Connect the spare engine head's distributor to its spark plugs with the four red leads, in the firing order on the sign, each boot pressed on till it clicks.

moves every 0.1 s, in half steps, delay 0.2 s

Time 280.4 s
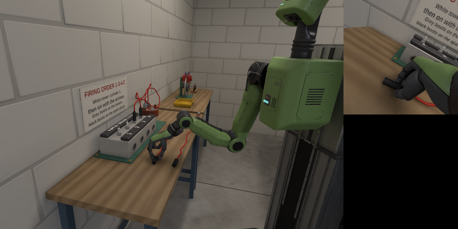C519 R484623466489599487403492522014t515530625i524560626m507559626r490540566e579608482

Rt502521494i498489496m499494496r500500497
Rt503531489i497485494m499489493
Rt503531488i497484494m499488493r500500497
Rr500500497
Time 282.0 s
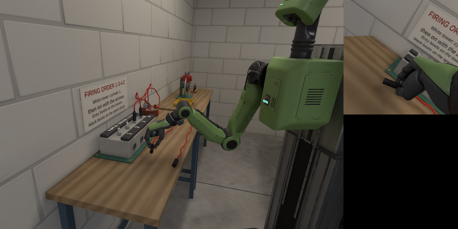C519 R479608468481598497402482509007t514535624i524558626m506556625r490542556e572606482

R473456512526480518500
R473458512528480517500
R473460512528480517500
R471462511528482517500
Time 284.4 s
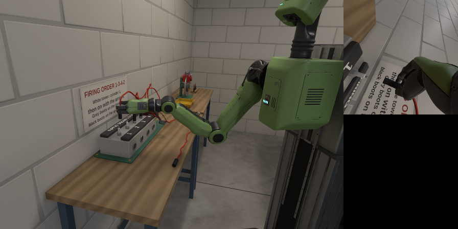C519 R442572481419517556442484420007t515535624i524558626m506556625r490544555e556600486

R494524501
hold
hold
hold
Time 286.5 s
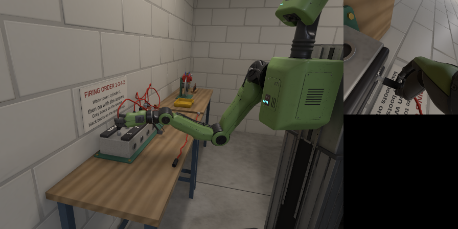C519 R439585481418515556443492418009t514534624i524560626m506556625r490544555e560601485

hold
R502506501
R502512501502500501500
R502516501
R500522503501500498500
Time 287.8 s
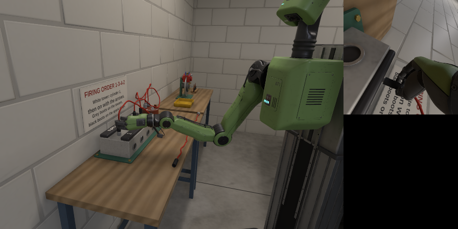C519 R440589481417512555444491418009t513534624i524561627m505556625r490544555e562602485

hold
hold
hold
R499508502
R497492498
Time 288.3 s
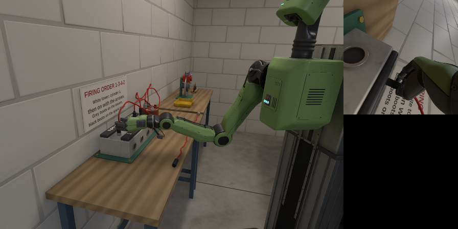C519 R440590481417512555444491418009t513535624i524561627m505557625r490544555e562602485

R497490498
R498490499
hold
hold
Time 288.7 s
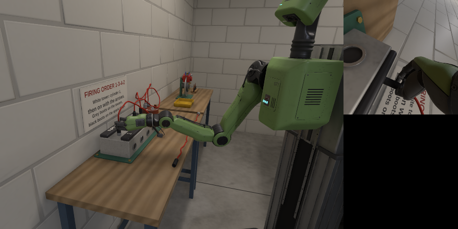C519 R440589481418515555443493418009t515534624i525561627m506556625r490544555e561602485

Rt503526489i496483494m499489494r500499501
Rt501513495i498493496m500498497r500498504
Rt500497499i499503498m500508499r500498506
Rt500492500i500507499m501512500r500497507
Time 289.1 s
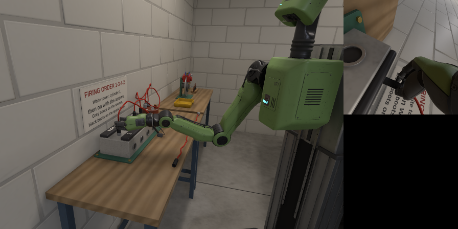C519 R439589481418515555443493418010t515534624i524561626m506557625r490542557e561602485

Rt500491500i499508500m500512501r500498507
Rt499492500m500507501r500499505
R500508500498500499500t500497500i500502500m500502500
Rm500499500
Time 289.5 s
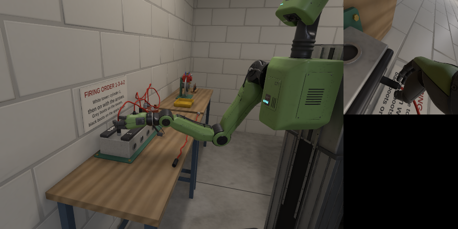C519 R440587481418514555443493418027t515526624i524568625m506569625r490540564e561602485

R510498497
R525490491501498498500t500501500i500499500
R543476488
R557458489498498499500
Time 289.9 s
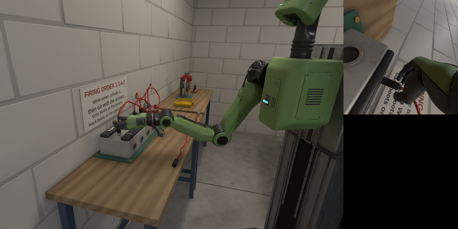C519 R442587480418515555444493418029t515525624i524569625m506569625r490540566e562603485

R568444500495502496500
R576438517493504492500
R576448537490510487500
R572468554484516482500
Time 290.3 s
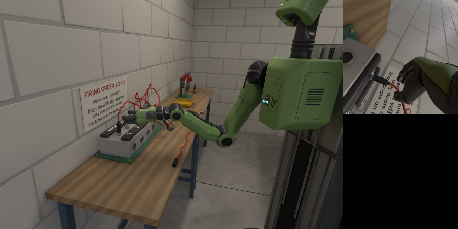C519 R453579479418517555443492418028t515525624i524568625m506568625r490540566e567604487

R563488565480520480500
R557506570480524480500
R551516571480528480500
R547520570482530481500
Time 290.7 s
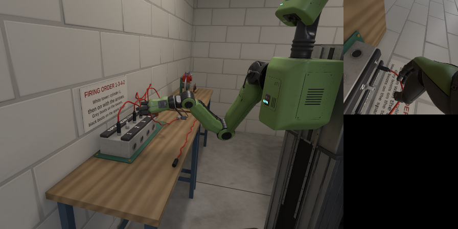C519 R468574490428533561434491426028t515525624i524568625m506568625r490540566e571601501

R547522570484532482500
R550526570485532483500
R552528569488534486500
R557530570491534485500
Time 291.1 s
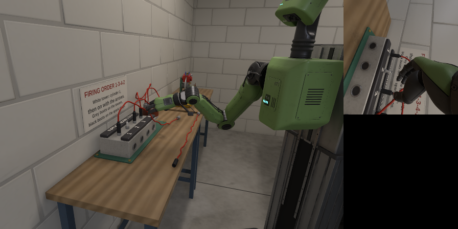C519 R480580507450551569417493445028t515525624i524568625m506568625r490540566e576592521

R560532570493536487500
R564534568496536486500
R567536570498536486500
R568538572500538487500
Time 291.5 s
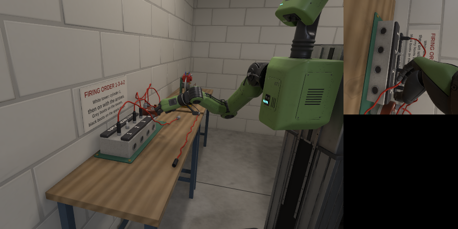C519 R491586520470559575407498464028t515525624i524568625m506568625r490540566e581583533

R567540573501538488500
R562540577503538492500
R554538580505538497500
R543536585504538501500
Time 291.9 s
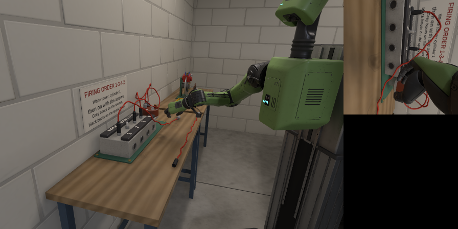C519 R506594535496560580401506490028t515525624i524568625m506568625r490540566e588569544

R535532588505538507500
R525526591506536512500
R517522592506534515500
R511518595505534519500
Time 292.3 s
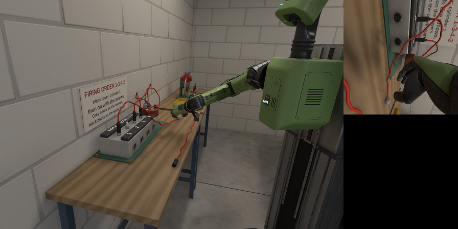C519 R516601553516557581402504517028t515525624i524568625m506568625r490540566e591556551

R509514599505532522500
R505510601506528525500
R504510602505524527500
R502512604503520528500
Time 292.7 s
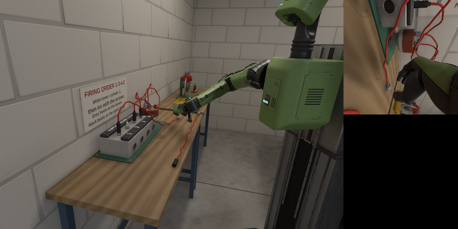C519 R518605576527557577410487541028t515525624i524568625m506568625r490540566e589547554

R501514595499514527500
R500520581494508523500
R499524556492502517500
R500524533491498508500
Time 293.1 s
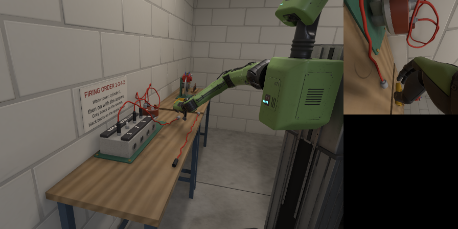C519 R518609595525563574419471551028t515525624i524568625m506568625r490540566e588542555

R499518514493496505500
R499510504
R500502500
hold
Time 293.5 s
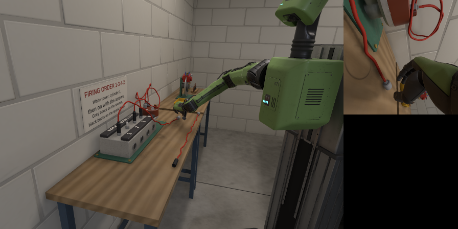C519 R518613600520567571420470552028t515525624i524568625m506568625r490540566e588542555

hold
R495502506498500499500t500497500i500503500m500503500
R490504515496500499500
R487512523494502501500m500502500
R487516523493502499500
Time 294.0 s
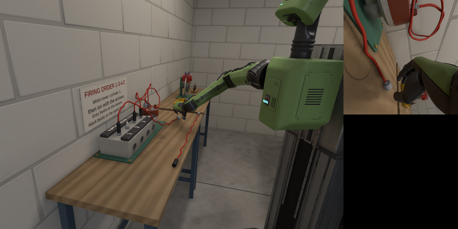C519 R517613601521568570420471552032t515523624i524570625m506570625r490540566e589545554

R488524519491500498500
R490526515490498500500
R493528509492498501500
R496526505493498499500
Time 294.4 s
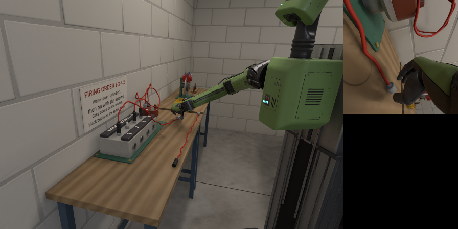C519 R515618605522572566420475554034t515522624i524571625m506571625r490540566e590554552

R497524500494498501500
R498518499496498499500
hold
R502506501
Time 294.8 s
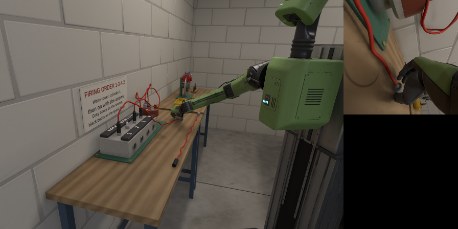C519 R514623606521575563419477554033t513523624i524571625m506571625r490540566e590560550

Rt504499501
hold
Rt505503501i500496500m500496500
Rt504504501i500495500m500495500
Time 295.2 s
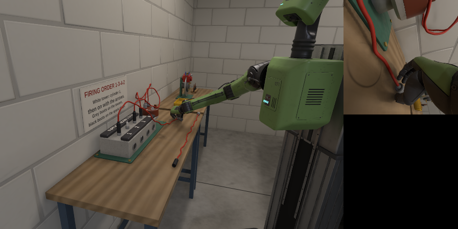C519 R514623605521575563419478554033t511523624i524571625m506571625r490540566e589560549

hold
Rt504505500i500495500m500495500
Rt504506500i500495500m500495500
Ri500495500m500495500
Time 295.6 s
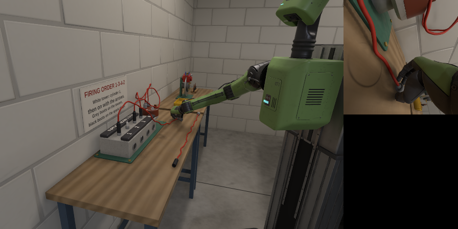C519 R514623605522575563419478554026t511526624i524566625m506566625r490540566e589561549

Rt504501500i500495500m501500500
Rt504500500i500494500m500501500
Ri500494500
Ri500493499
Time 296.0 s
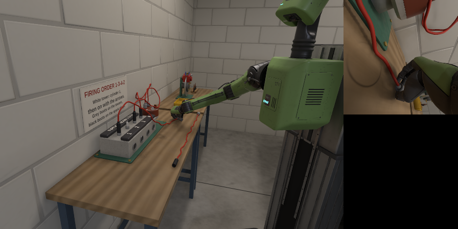C519 R514623606521575563419478554021t512527624i524562626m507565626r490540566e589560549

Rt503506499i499495498m500497499
Rt504517495i498491496m500492496r500501498
Rt505527491i497487495m499487495r500500497
Rt505529489i497486494m499487494
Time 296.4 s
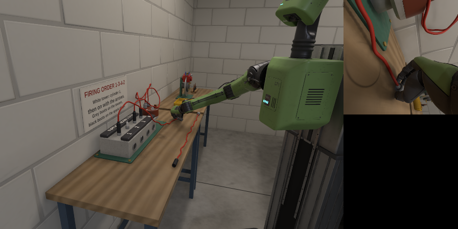C519 R514623606521575563419478554019t513528624i524559626m506564625r490540566e590560549

Rt504527490r500500497
Ri498485494r500500497
Rt504525490
Rm500486494r500500497
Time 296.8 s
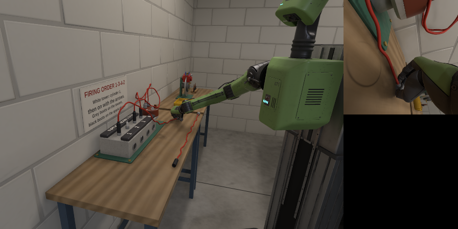C519 R514624606521575563419478554013t513532623i523556624m505563625r490540562e590560549

hold
R501500498
R500484500504502501500t504526490m500485494r500501498
R497464500508506503500
R492442494510510510500t503519494i498491497m500488495r500501498
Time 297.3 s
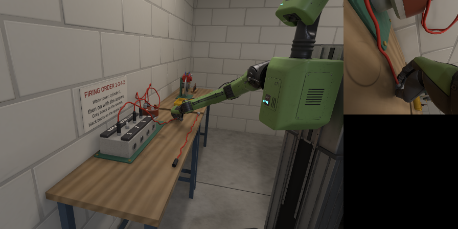C519 R514623606521575563419478554012t514532623i524556624m506564625r490540559e590560550

R485434483508512519500t503518494m499488495r500501498
R479440475505514527500
R475454473498514532500r500501499
R475466473496514535500
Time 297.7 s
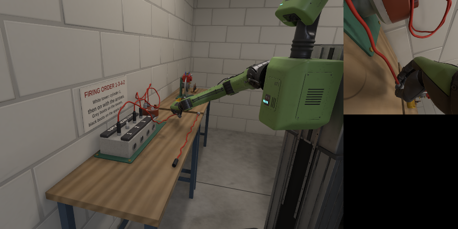C519 R512612604518573566426467558013t514532624i524555625m506564626r490542556e588551553

R477472474493514535500
R480476474491512534500
R478478473491510534500
R479480475490510535500
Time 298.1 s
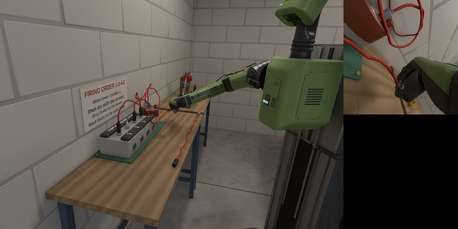C519 R506605598506579561442453566012t514532624i524555625m506564626r490543556e587549553

R479480475488510534500
R478480473488510534500
R479478471488510534500
R476472469488508534500
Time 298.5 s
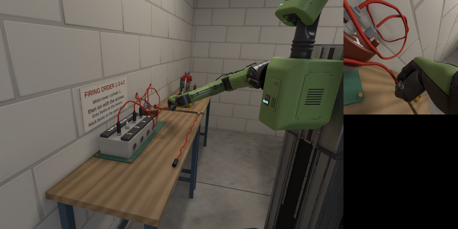C519 R502602594492582556457446573012t514532624i524555625m506564626r490543556e586548553

R475466467488506534500
R473466466488506534500
R474468469487506536500
R475470470486506534500
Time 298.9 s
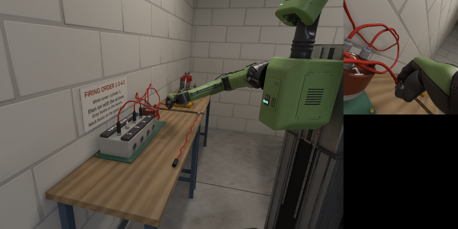C519 R496596587475583550475444579012t514532624i524555625m506563626r490543556e585547553

R477472471484506533500
R477474474484508533500
R479474475484508533500
R479474475484506533500
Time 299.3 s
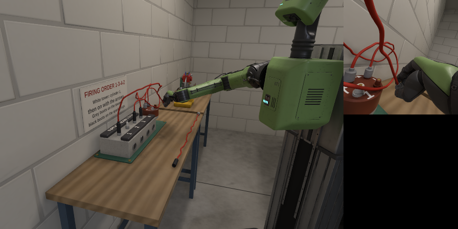C519 R490589580455578543494450586012t515532624i524555625m506563626r490543556e584549553

R479476475482506532500
R477476477482506532500
R478478480481506531500
R476482481482506529500
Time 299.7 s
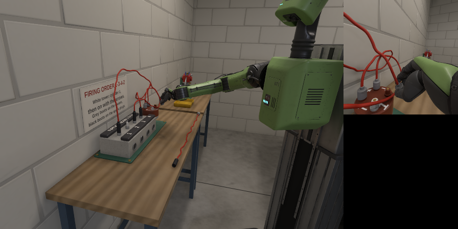C519 R485584574439571536509462592012t515532624i524555625m506563626r490543556e582552552

R474486482481504528500
R472492483480502525500
R470500486482500519500
R470510489486498512500
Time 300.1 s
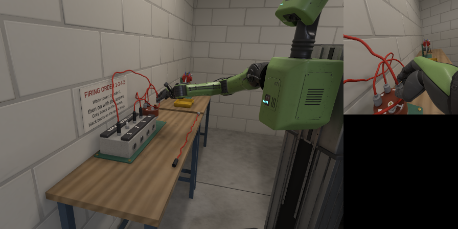C519 R480580571428563530518476595012t515532624i524555625m506563626r490543556e581555550

R471516492489494507500
R482514496495496503500
hold
hold
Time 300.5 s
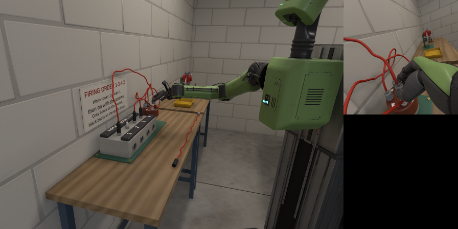C519 R473582568422558522519488598012t515532624i524555625m506563626r490543556e578562546

R501498498500500500500
hold
R496504502497504500500
R493508502494506501500
R493512502494502501500
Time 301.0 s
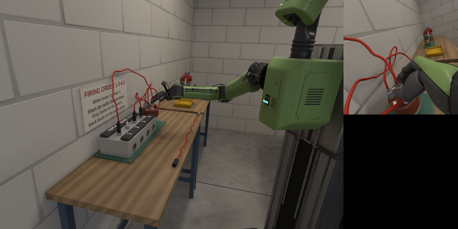C519 R472582568421558521518489598012t515532624i524555625m506563626r490543556e578563546

R496512502
R499510502500498500500
R501506498500498500500
R504504498
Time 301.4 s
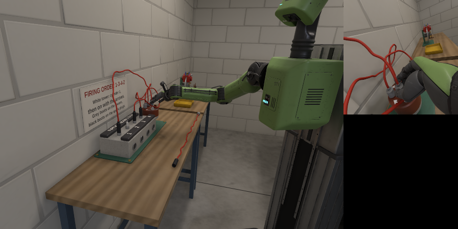C519 R471585569422559520520493598012t515532624i524555625m506563626r490543556e577566544

R507500495
R507500495
R508500496
R504502498
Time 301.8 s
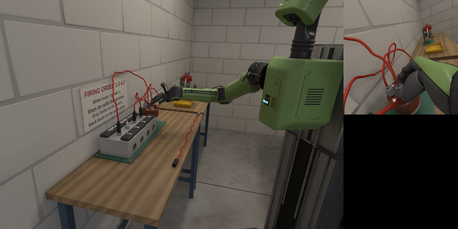C519 R472586568421559520519493598012t515532624i524555625m506563626r490543556e577566545

R501504498
R500508500500498500500
R500510500500496500500
Rt503521493i497491497m500488495
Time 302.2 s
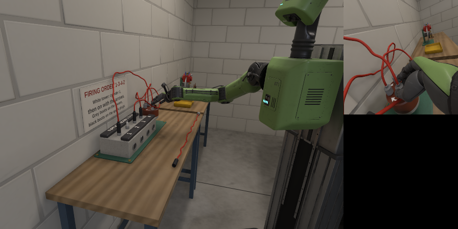C519 R473586568421559519519493598012t515532624i524555625m506563626r490543556e578565545

R500506500t503523492i497490496m500486494
Rt503526490i497488495m500485493
Rt504527489m500484493
Ri497487495
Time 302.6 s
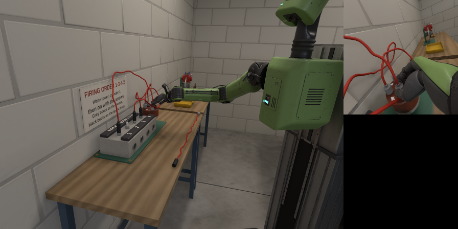C519 R473587568421558518517492598012t514532624i524556625m506564626r490543556e579565545

hold
hold
hold
hold
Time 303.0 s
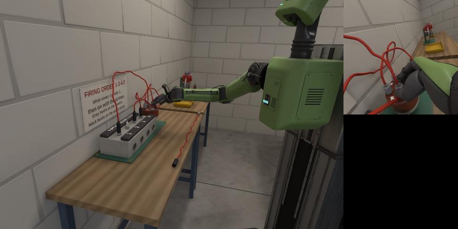C519 R473587568421559518517492598012t514532624i524555625m507564626r490543556e579565545

hold
R500504500500498500500
R500510500500496500500
R500514500500494500500
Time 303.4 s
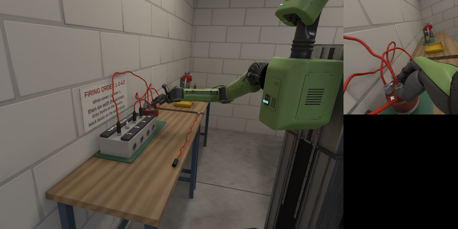C519 R473587568421559518517492598012t514532624i524555625m507564626r490543556e579565545

R499518502500494500500
R500522500500494497500
R500526500500492497500
R499528502498492499500
